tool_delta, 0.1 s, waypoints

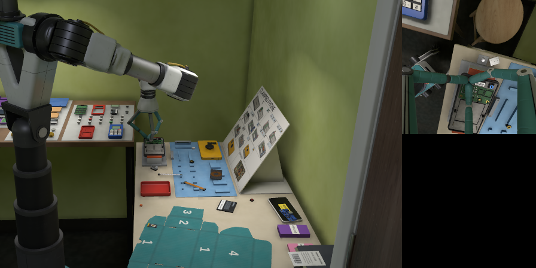R -182 855 1878, 0 100 0, 99 0 -16, 4, tips 0 -8 166, 7 4 167, -8 4 167. Base. Camera 1677, 2 39 92, 100 -4 0

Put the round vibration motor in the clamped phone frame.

R500499499501501500496t500501499i499499499m501500499 B500500500
